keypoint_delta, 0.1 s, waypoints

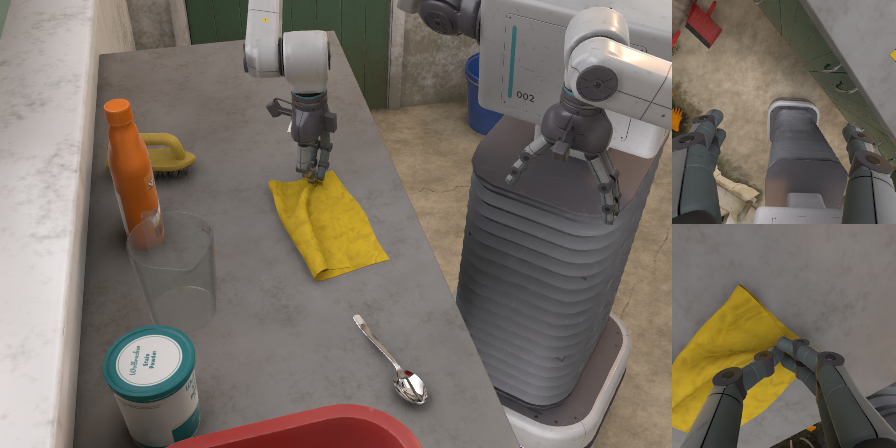R -47 815 1098, 2 100 2, 40 -3 92, 0, tips 0 -8 146, 12 0 147, -12 3 148. L 320 680 862, 0 100 0, -84 0 55, 126, tips 0 75 145, 12 -74 147, -12 -74 147. Camera 843, -1 65 76, 100 1 0

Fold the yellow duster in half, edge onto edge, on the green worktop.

R501499501500500500500500500t500499498i500505499m500502498 L500500500500501500500500500
